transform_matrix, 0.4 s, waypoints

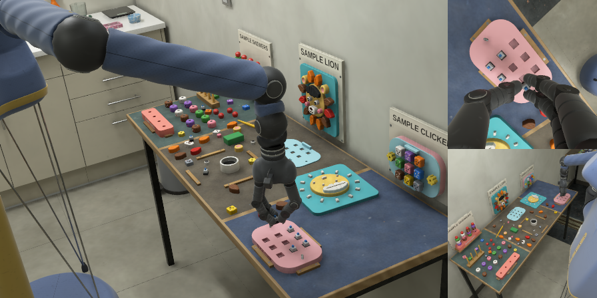R 298 -1004 887, -1 2 -100, -44 90 2, 1, tips 0 -12 176, 15 11 178, -15 13 178. Base. Camera -620 -1880 1735, 59 67 -45, 71 -70 -11
matrix: -0.899 -0.439 -0.007 0.298 -0.439 0.898 0.015 -1.004 0.000 0.017 -1.000 0.887; gripper: 0.001; thumb: 0.000 -0.012 0.176; index: 0.015 0.011 0.178; middle: -0.015 0.013 0.178
base: 0.000 0.000 0.000

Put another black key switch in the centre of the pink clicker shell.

matrix: -0.903 -0.430 -0.009 0.292 -0.430 0.903 -0.002 -1.038 0.009 0.002 -1.000 0.885; gripper: 0.000; thumb: 0.000 -0.004 0.173; index: 0.015 0.005 0.176; middle: -0.015 0.007 0.176
